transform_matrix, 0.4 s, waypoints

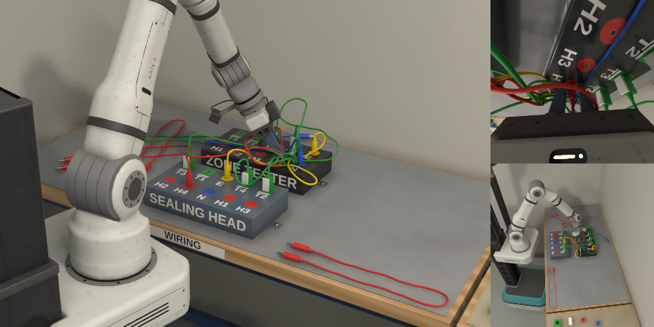R 572 54 68, 35 -37 -86, 72 70 -1, 21. Base. Camera -632 -1001 805, 65 63 -43, 70 -71 2
matrix: -0.602 0.718 0.348 0.572 0.616 0.696 -0.369 0.054 -0.507 -0.008 -0.862 0.068; gripper: 0.021
base: 0.000 0.000 0.000

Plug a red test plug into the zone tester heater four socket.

matrix: -0.603 0.719 0.345 0.571 0.617 0.695 -0.369 0.054 -0.505 -0.010 -0.863 0.065; gripper: 0.026
